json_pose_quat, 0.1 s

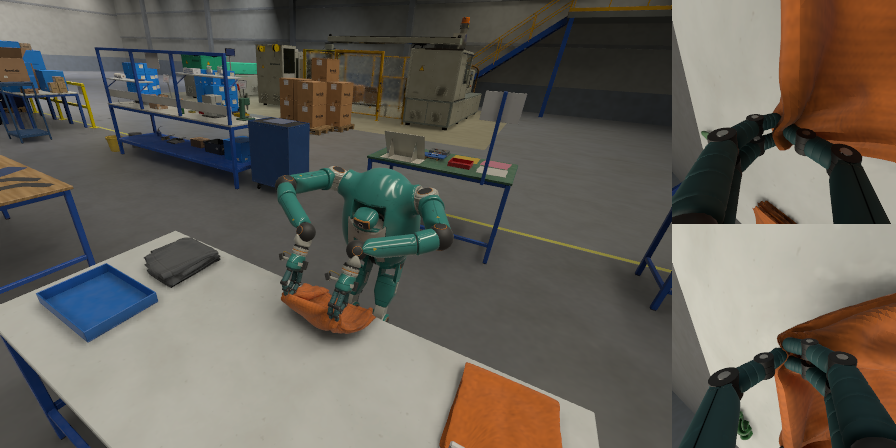R 645 -64 142, 51 1 -86, -86 -2 -51, 0, tips 0 -6 142, 12 7 144, -12 7 145. L 645 149 139, 51 1 -86, -86 -1 -51, 0, tips 0 8 142, 12 -11 145, -12 -9 145. Base. Camera 1376 554 909, -77 -45 -45, -52 85 5
{"right": {"position": [0.645, -0.064, 0.142], "rotation": [0.188, -0.689, 0.675, -0.186], "gripper": 0.000, "thumb": [0.000, -0.006, 0.142], "index": [0.012, 0.007, 0.144], "middle": [-0.012, 0.007, 0.145]}, "left": {"position": [0.645, 0.149, 0.139], "rotation": [0.188, -0.687, 0.677, -0.187], "gripper": 0.000, "thumb": [0.000, 0.008, 0.142], "index": [0.012, -0.011, 0.145], "middle": [-0.012, -0.009, 0.145]}, "base": [0.000, 0.000, 0.000]}

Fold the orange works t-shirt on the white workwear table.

{"right": {"position": [0.669, -0.063, 0.123], "rotation": [0.196, -0.687, 0.673, -0.192], "thumb": [0.000, 0.016, 0.128], "index": [0.012, -0.011, 0.135], "middle": [-0.012, -0.012, 0.135]}, "left": {"position": [0.669, 0.150, 0.120], "rotation": [0.193, -0.685, 0.675, -0.193], "thumb": [0.000, -0.014, 0.129], "index": [0.012, 0.010, 0.135], "middle": [-0.012, 0.010, 0.136]}}
